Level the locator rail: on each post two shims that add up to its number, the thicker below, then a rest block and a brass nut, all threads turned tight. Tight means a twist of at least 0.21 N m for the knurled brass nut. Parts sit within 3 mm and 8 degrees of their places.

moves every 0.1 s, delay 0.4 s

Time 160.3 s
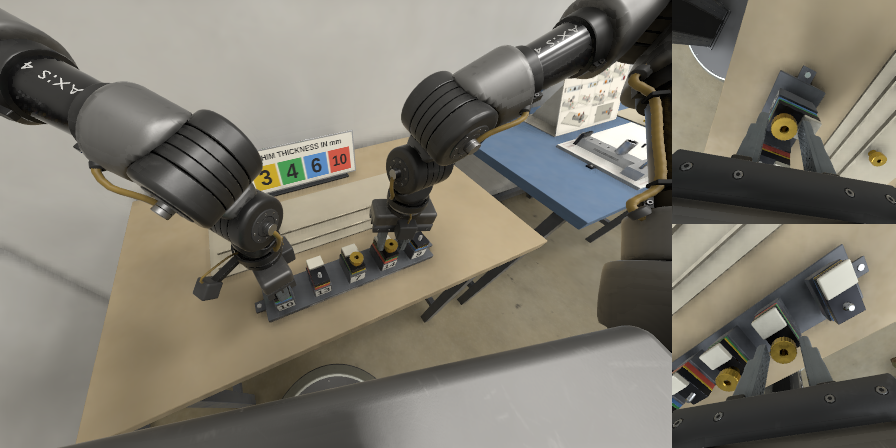C550 R531606320500600500600500504037e583503326 L472606296500600501443500582037e419507307 E490550

hold
hold
R501500500500501500500 L500500499500502500500
R501500500500519500500 L500500499500519500500
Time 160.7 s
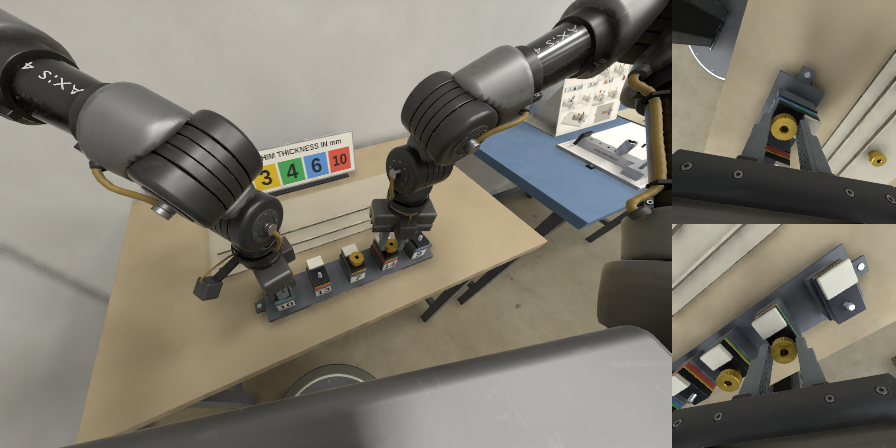C550 R531606320500600500600500504029e584503327 L472606296500600501442500582029e419507307 E490550

R501500500500541500500e498496499 L500500499500541501500e500500500
R501500500500554500500 L500500499500554501500
R501500500500556500500 L500500499500557501500
R501500500500557500500e498498499 L500500499500557500500e500500500
R501500500500558500500 L500500499500558500500
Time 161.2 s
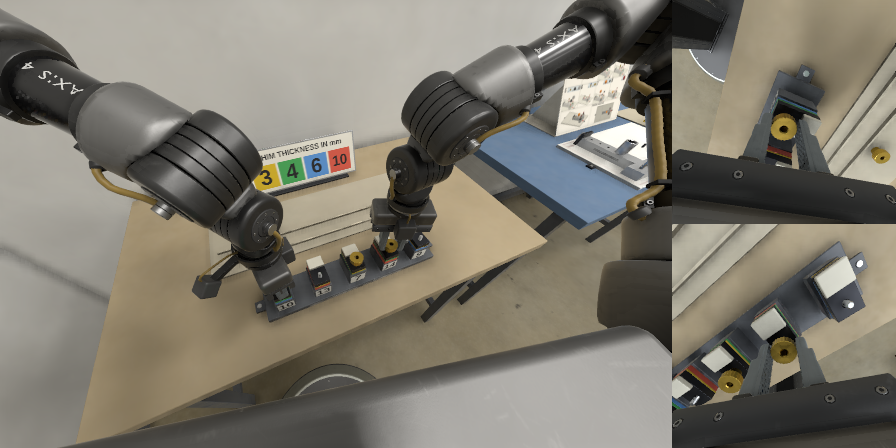C550 R531606320500600500599500485029e583503326 L472606296500600501459500591029e419507307 E490550

R501500500500557500500 L500500499500557501500
R501500500500557500500e498497498 L500500499500558501500
R501500500500557500500 L500500498500557500500
R501500500500557500500 L500500498499557500500e499501500
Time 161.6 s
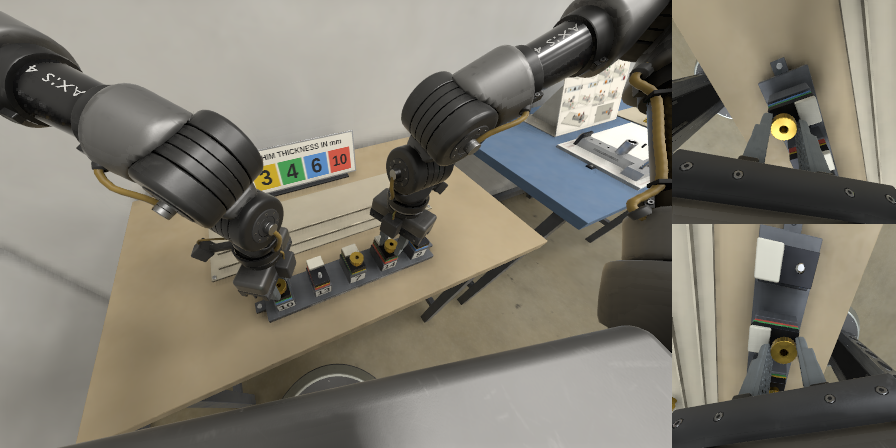C550 R531606320500600500556500417029e583502326 L472606296500600500539499592029e419508307 E490550

R501500500500557500500 L500500498499558501500
R501500500500557500500e498497498 L500500498500558501500
R501500500500557500500 L500500498500557500500
R501500500500558500500 L499500498500558500500
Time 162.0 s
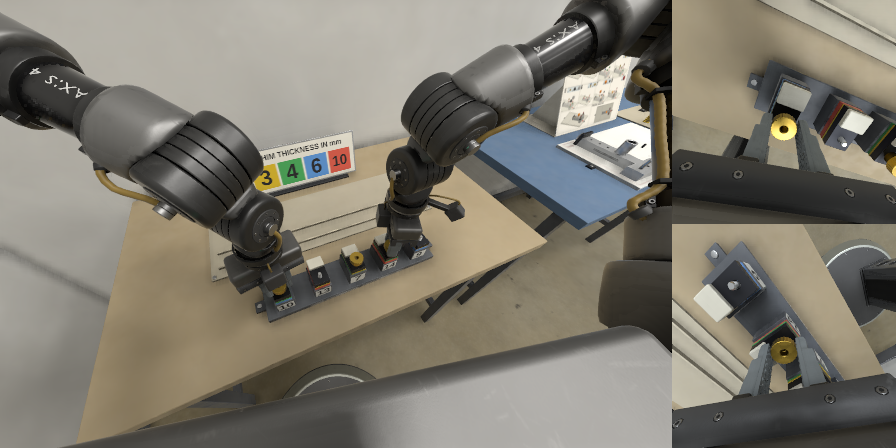C550 R531606320500600500476500403029e583502326 L472606296500600501594499534029e418509307 E490550

R501500500500558500500e499498499 L499500498499558501500e500501501
R501500500500557500500 L499500498500558501500
R501500500500557500500 L499500498500558501500
R501500500500558500500e499497498 L499500499500558501500e500501500
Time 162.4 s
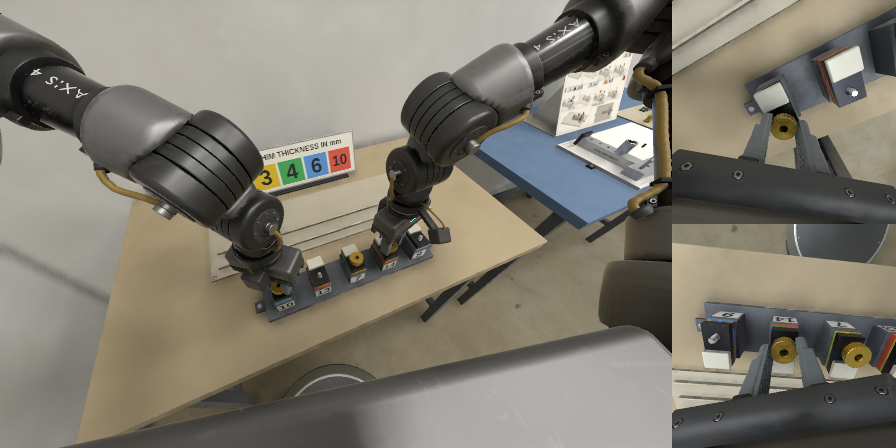C550 R531606320500600500412500452029e582501325 L472606296500600501588500453029e418510308 E490550

R501500500500557500500 L499500499500557501500
R501500500500557500500 L499500499500557501500
R501500500500557500500e498498499 L499500499500557501500
R501500500500558500500 L499500499500558501500
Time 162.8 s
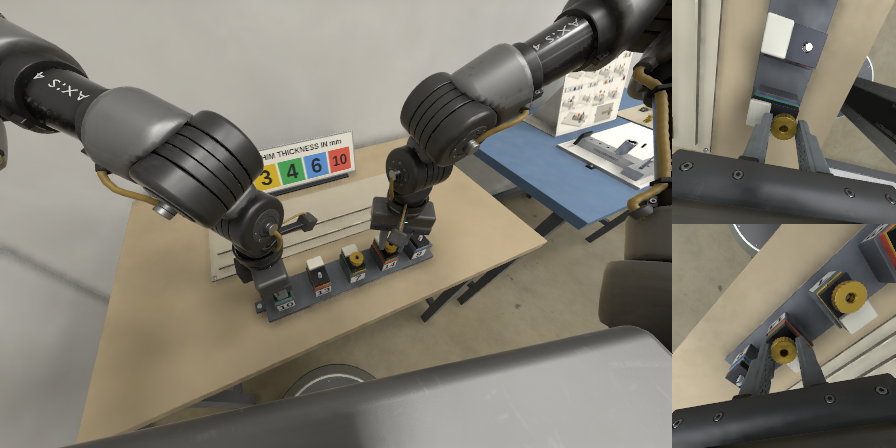C551 R531606320500600500406500533029e581500325 L472606296500600500523500403029e418510308 E490550

R501500500500557500500 L499500499499557500500e498501500
R501500500500557500500 L499500499499557500500
R501500500500556500500e498497498 L499500499500557501500
R501500500500555500500 L499500500500555501500
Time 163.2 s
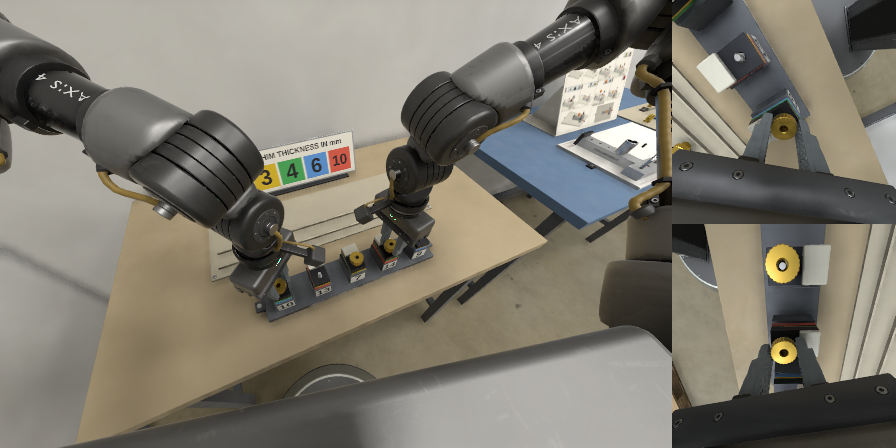C550 R531606320500600500462500592029e581499324 L472606296500600501443500418029e418512309 E490550

R501500500500539500500 L499500500500538501500
R501500500499516500500 L499500500500516501500
hold
R501500500500500500500
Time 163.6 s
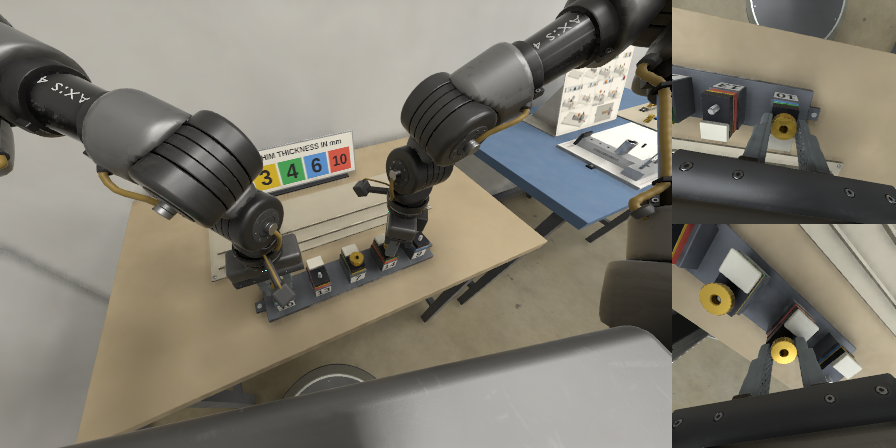C550 R531606320500600500542500591029e581498324 L472606296500600500401500487029e417512309 E490550

hold
R501500500500500500510 L500500500500499500510
R501500500500500500508 L500500500500499500508
hold
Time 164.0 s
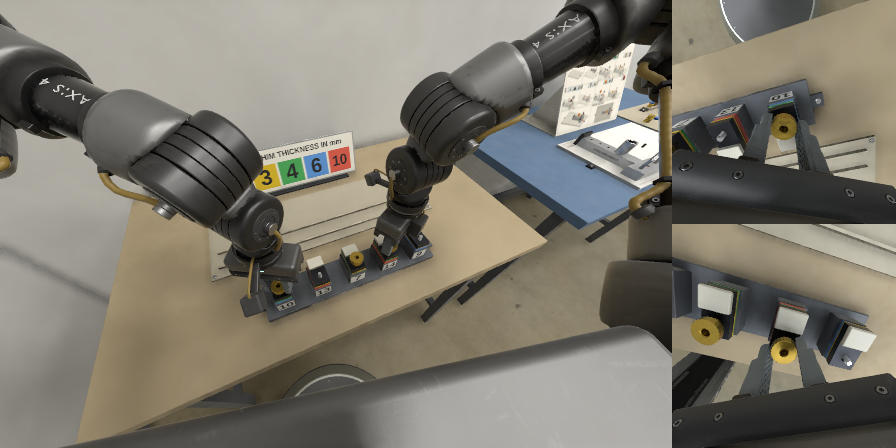C550 R531606320500600500563500578029e581499324 L472606296500600500401500511029e417513309 E490550

hold
R500500499500498500500 L500500500500499501500
R499499499500481500500 L500500499500481500500e502496499
R499499500500459500500 L500500499500459500500
R500500500500447500500e499500500 L499499500500446500500
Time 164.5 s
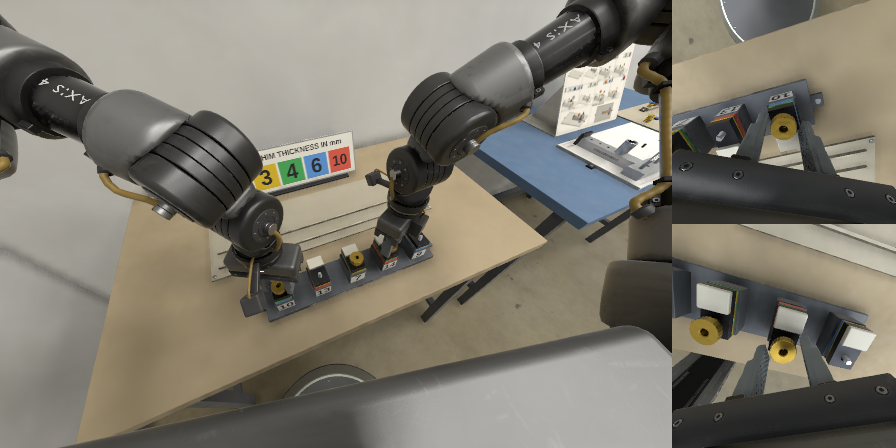C550 R531606320500600500563500578037e581499324 L472606296500600500401500511037e417513309 E490550

R500501500500444500500 L500500500500444500500
R500500500500443500500 L500500500500444500500
R500500500500443500500e500501500 L500500500500443500500e500497498
R500500500500444500500 L500500500500443500500
